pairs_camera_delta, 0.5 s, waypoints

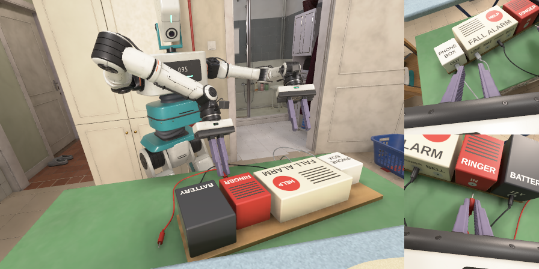R 67 118 616, 21 96 -17, -92 13 -37, 11. L 354 -27 694, -3 92 -38, -99 4 16, 32. Base. Camera 410, -9 -93 -36

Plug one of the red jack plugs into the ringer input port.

R: position x=+12 y=+19 z=-1 rotation rx=-3.5 ry=+7.9 rz=-4.3 grip=-11 | L: position x=+0 y=+0 z=+0 | base forward=+0 left=+0 turn_left=+0.0
